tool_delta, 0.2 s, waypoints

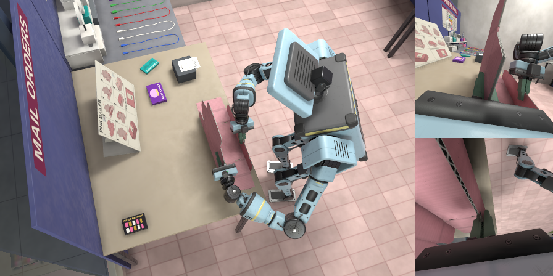R 225 1627 744, 9 86 -50, 95 7 30, 3. L 96 1542 635, -29 -1 96, 96 4 29, 3. Base. Camera 1682, 2 91 42, 100 -3 0

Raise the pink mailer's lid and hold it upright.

R500501500500500500497 L500499500500500500497 B500500500
